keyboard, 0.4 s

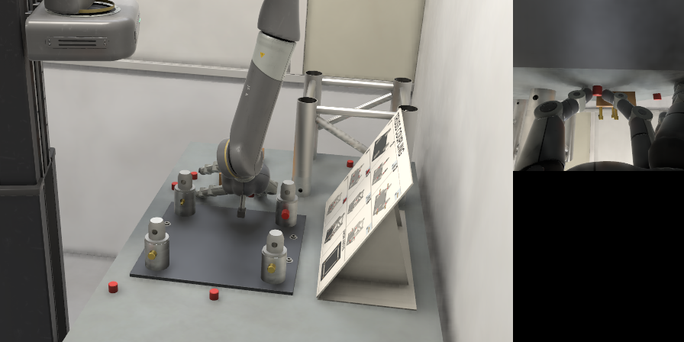R 13 754 1575, 9 64 76, -99 -3 14, 15, tips 0 -22 176, 30 124 157, 0 15 177, -30 123 158. Base. Camera 775, 2 41 91, 100 -4 0

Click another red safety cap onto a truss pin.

> a1 r7 x15 thumb 0 2 0 index 0 -5 3 middle 0 -2 -1 ring 0 -9 7
